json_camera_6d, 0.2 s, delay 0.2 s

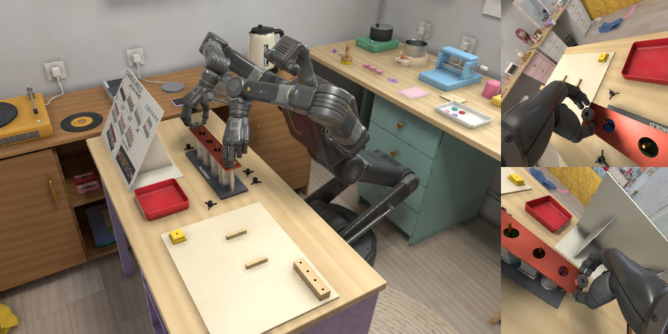R -191 -159 1534, 1 82 57, -83 32 -46, 35, tips 15 22 124, 24 72 125, 6 72 125, -10 42 59, -22 40 54. L -59 -23 1339, 1 82 57, 16 -56 81, 36, tips 15 -21 124, 24 -72 125, 6 -72 125, -10 -42 60, -22 -40 53. Base. Camera 878, 0 -82 -57
{"right": {"position": [-0.191, -0.159, 1.534], "rotation": [0.561, 0.468, -0.683, -0.828, 0.324, -0.458], "gripper": 0.035, "thumb": [0.015, 0.022, 0.124], "index": [0.024, 0.072, 0.125], "middle": [0.006, 0.072, 0.125], "ring": [-0.010, 0.042, 0.059], "little": [-0.022, 0.040, 0.054]}, "left": {"position": [-0.059, -0.023, 1.339], "rotation": [-0.987, -0.088, 0.136, 0.162, -0.564, 0.809], "gripper": 0.036, "thumb": [0.015, -0.021, 0.124], "index": [0.024, -0.072, 0.125], "middle": [0.006, -0.072, 0.125], "ring": [-0.010, -0.042, 0.060], "little": [-0.022, -0.040, 0.053]}, "base": [0.000, 0.000, 0.000]}

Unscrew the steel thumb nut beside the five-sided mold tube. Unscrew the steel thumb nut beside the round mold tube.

{"right": {"position": [-0.192, -0.158, 1.534], "rotation": [-0.185, 0.560, -0.808, -0.983, -0.103, 0.154], "gripper": 0.036, "thumb": [0.016, 0.021, 0.124], "index": [0.024, 0.072, 0.125], "middle": [0.006, 0.071, 0.125], "ring": [-0.010, 0.040, 0.066], "little": [-0.021, 0.039, 0.060]}, "left": {"position": [-0.060, -0.022, 1.339], "rotation": [-0.589, -0.461, 0.664, 0.808, -0.336, 0.484], "gripper": 0.036, "thumb": [0.015, -0.021, 0.124], "index": [0.024, -0.072, 0.125], "middle": [0.006, -0.072, 0.125], "ring": [-0.010, -0.040, 0.066], "little": [-0.021, -0.039, 0.059]}, "base": [0.000, 0.000, 0.000]}
